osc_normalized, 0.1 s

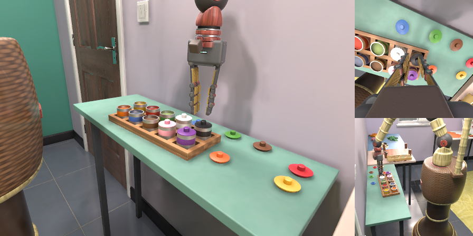R 578 -239 102, 1 1 -100, 49 -87 -1, 27. Camera 184 -646 275, 56 75 -35, 81 -59 4

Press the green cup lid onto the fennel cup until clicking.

[0.129, -0.057, -0.019, 0.001, -0.005, -0.085, 0.59]
